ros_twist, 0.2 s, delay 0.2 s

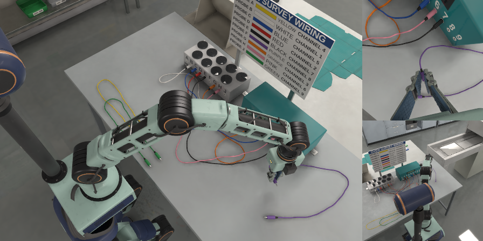R 517 -373 75, 0 -1 -100, 91 -41 1, 10. Base. Camera -9 -526 1134, 33 43 -84, 78 -63 -2

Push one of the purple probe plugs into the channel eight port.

twist: {linear: {x: 0.057, y: 0.054, z: 0.001}, angular: {x: 0.02, y: 0.03, z: 1.82}}
gripper: {position: 0.000}
cmd_vel: {linear: {x: 0.000, y: 0.000}, angular: {z: 0.00}}
